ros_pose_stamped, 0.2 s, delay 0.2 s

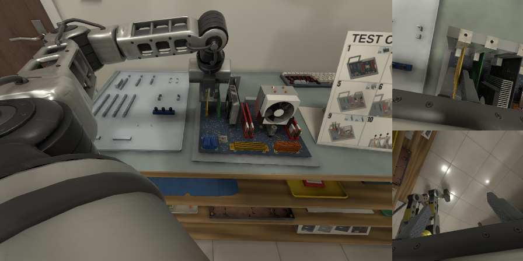R 334 -439 272, 0 0 -100, 0 -100 0, 110. L 449 373 86, 27 26 -93, 69 -73 0, 14. Base. Head 46 45. Camera 96 59 374, 49 51 -70, 72 -69 0
right_pose: {position: {x: 0.3335, y: -0.4388, z: 0.2723}, orientation: {x: 1.000, y: 0.000, z: 0.000, w: 0.000}}
right_gripper: {position: 0.1100}
left_pose: {position: {x: 0.4488, y: 0.3728, z: 0.0865}, orientation: {x: -0.912, y: -0.362, z: -0.179, w: 0.071}}
left_gripper: {position: 0.0138}
base: {forward: 0.0000, left: 0.0000, turn_left: 0.000}
head: {pan: 0.809, tilt: 0.779}

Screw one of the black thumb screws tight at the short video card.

right_pose: {position: {x: 0.3333, y: -0.4390, z: 0.2719}, orientation: {x: 1.000, y: 0.000, z: 0.000, w: 0.000}}
left_pose: {position: {x: 0.4474, y: 0.3744, z: 0.1069}, orientation: {x: -0.909, y: -0.371, z: -0.176, w: 0.067}}
base: {forward: 0.0000, left: -0.0001, turn_left: 0.000}
head: {pan: 0.807, tilt: 0.779}
